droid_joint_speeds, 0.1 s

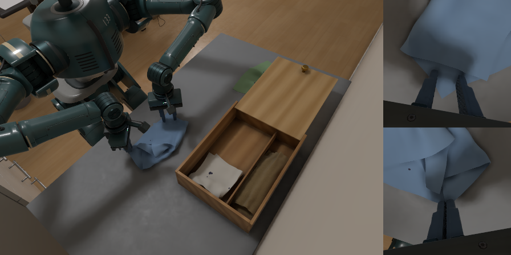R joints 107 46 -112 125 -85 76 36, 359 -162 34, -1 0 -100, 65 -76 0, 2. L joints 101 19 -107 110 -85 74 43, 372 26 14, 0 0 -100, -71 -70 0, 30. Torso joints 258. Base. Camera 833 -355 739, -40 43 -80, 79 62 -6

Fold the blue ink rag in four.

[0.00, 0.00, 0.00, 0.00, 0.00, 0.00, 0.00, 0.99, 0.01, 0.03, -0.01, 0.04, -0.02, -0.01, 0.01, 0.80, 0.000, 0.000, 0.000, 0.00]
